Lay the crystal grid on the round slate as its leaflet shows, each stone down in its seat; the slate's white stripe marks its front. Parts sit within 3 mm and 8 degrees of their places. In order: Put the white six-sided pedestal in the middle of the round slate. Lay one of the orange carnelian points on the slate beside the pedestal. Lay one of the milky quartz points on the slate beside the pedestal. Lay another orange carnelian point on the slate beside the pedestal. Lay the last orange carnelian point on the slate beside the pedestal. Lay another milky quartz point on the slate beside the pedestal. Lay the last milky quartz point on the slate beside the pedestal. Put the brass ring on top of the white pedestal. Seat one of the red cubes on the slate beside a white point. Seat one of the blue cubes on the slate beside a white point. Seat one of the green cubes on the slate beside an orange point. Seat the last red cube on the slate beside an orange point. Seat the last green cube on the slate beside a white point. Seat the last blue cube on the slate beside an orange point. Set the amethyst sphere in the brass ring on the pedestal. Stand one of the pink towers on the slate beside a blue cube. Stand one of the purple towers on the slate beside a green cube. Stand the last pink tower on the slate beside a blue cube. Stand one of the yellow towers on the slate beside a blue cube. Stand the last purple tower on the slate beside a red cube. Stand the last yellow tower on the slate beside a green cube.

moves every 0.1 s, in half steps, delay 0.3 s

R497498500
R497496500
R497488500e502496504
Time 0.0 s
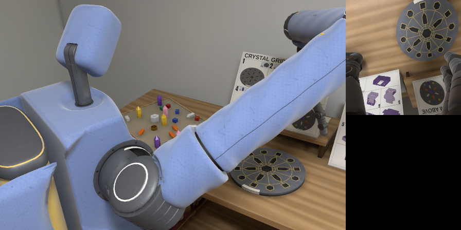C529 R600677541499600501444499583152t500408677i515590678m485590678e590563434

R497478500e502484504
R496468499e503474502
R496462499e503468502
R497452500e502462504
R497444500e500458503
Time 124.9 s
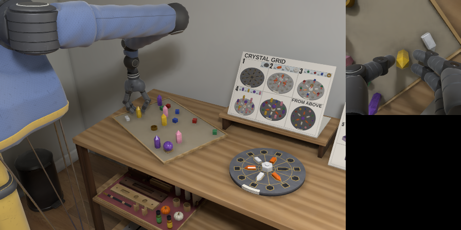C529 R438733688500600500404500527029t500474677i515526678m485526678e492597608

Rt500503500i500495500m500495500
Rt500500499i500495500m500500499
Ri500495500m500500499
Ri500495500
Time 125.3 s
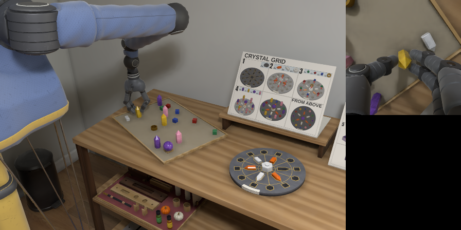C529 R438733688500600500404500527018t500480677i515520678m485521678e492597608

Rt500501500i500494500
Ri500494499
Rt500501500i500493499
Ri500493499
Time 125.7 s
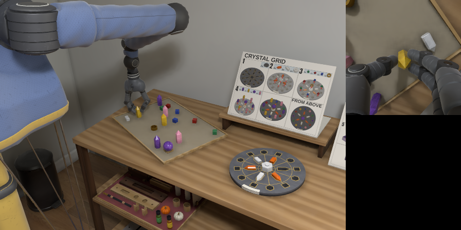C529 R438733688500600500404500527017t500479677i515516679m485520678e492597608

Rt500505498i500497498m500498499
Rt500509497i500495498m500495499
Rt500512495i500494496m500493498
Rt500509497i500494498m500495499
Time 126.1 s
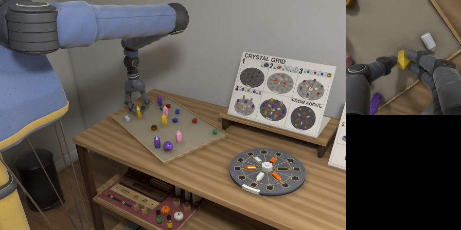C529 R438733688500600500404500527016t500478677i515512679m485520678e492597608

Rt500507498i500495498
Rt500506498
hold
hold
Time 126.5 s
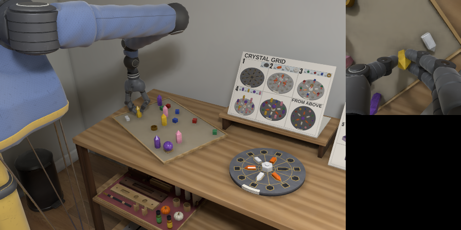C529 R438733688500600500404500527013t500480676i515512678m485520678e492597608

R499496502
R499494504
R500492507
R500492510
R500494513
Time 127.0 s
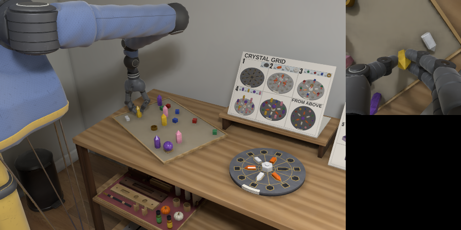C529 R438732689500600500404500527014t500480676i515512678m485520678e492597608

R501498516
R500500513498500499500
R498500509
Rt500507498i500494498m500494498
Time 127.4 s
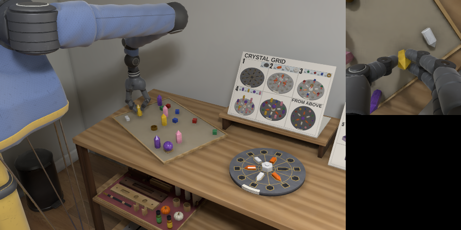C529 R439732691500600500404500527014t500480676i515512678m485520678e491596609

Rt500508497m500493497
R498498499t500509497i500493497m500492497
hold
hold
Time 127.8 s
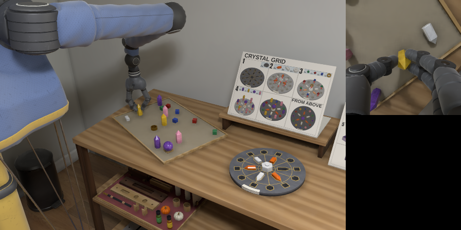C529 R439732693500600500404500527014t500480677i515512678m485520678e489597611

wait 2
R497500500
R498502499
R498504499
Rt500505498i500497499m500496499
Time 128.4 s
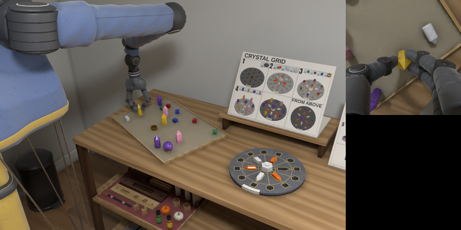C529 R439732693500600500404500527013t500480677i515512678m485520677e489597611

R497498500t500501500i500500501m500500501
Rt500499500i500502500m500502500
Rt500497500i500503500m500503500
Rt500496500i500504500m500504500
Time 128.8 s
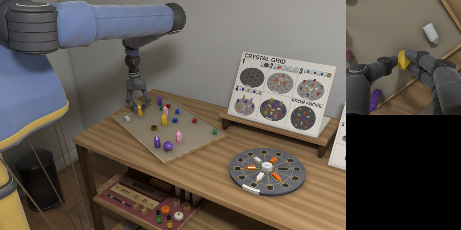C529 R439733693500600500404500527013t500480677i515512678m485519677e489597611

Rt500492500i500513500m500508500
Rt500494500i500513500m500506500
Rt500497500i500510500m500502500
R497496498
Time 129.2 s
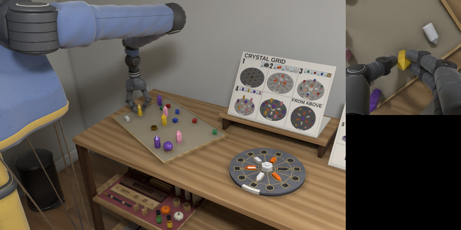C529 R439733693500600500404500527019t500477677i515515678m485523678e489597611

hold
R497496500
hold
hold
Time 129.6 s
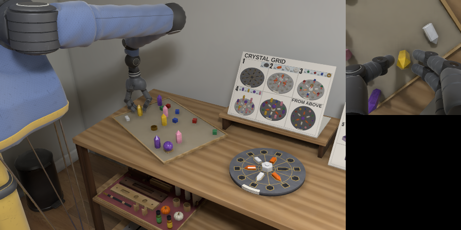C529 R439733693500600500404500527033t500471677i515527678m485527678e489597611

hold
R498488499
R498476499
R497458500
R496446499
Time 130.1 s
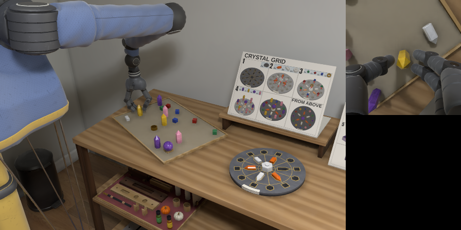C529 R439733693500600500404500527033t500472677i515527678m485527678e489597611

R486444495500496500500
R477456488500492500500t500501500i500499500
R460478480500484500500
R449498478499474502500
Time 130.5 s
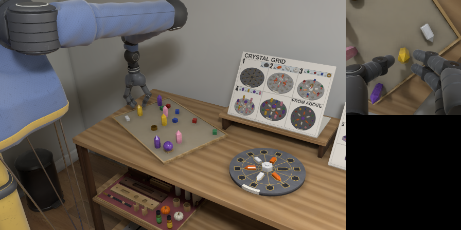C529 R439725692500600500404500527033t500472677i515527678m485527678e491593610

R443524476499470502500e480508517
R442542477500470500500
R453552483500478500500
R467550491500488500500
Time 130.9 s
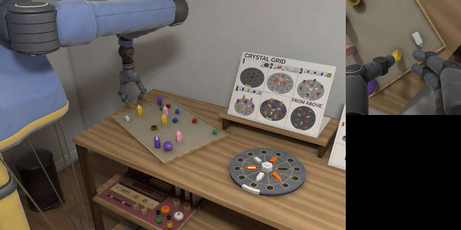C529 R433720689500600501402500518032t500472677i515526678m485527678e491589610

R481538496
R491522498500498500500
R496510499
hold
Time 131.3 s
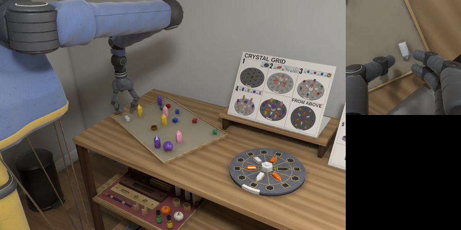C529 R422730685500600500400500499031t500472677i515526678m485527678e487595614

hold
hold
R498498499
R498502499
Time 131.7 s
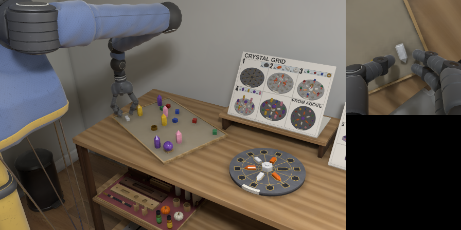C529 R422734685500600500400500498031t500472677i515526678m485527678e485597614

R498506499
R498508499
R498508499
R498510499
R498510499
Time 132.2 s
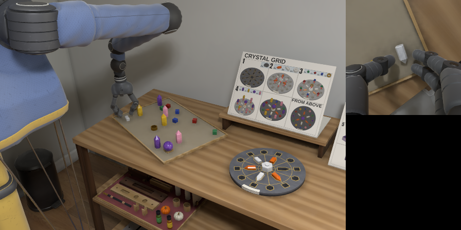C529 R422735685500600500400500498031t500472677i515526678m485527678e485597614

R497510500
R497508500
R497508500
R498506499
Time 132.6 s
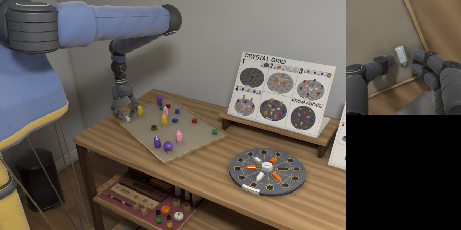C529 R422737685500600500400500498031t500472677i515526678m485527678e485599614

R497504498
R497504500
R497504500
R497504500
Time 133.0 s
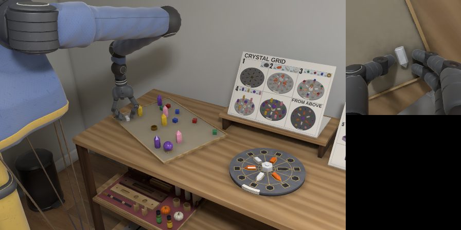C529 R422739685500600500400500498031t500472677i515526678m485527678e485601614

R497498500
hold
hold
hold
hold
